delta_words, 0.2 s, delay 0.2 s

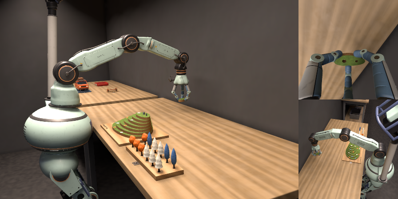R 192 317 1647, 0 100 0, 96 0 27, 38, tips 0 -26 146, 22 11 145, -27 16 147. Base. Camera 397, -1 19 98, 100 4 0

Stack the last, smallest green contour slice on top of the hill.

R left 52 up 38 near 94 cw 27 close 15t500505498i493501498m512491495 B500500500
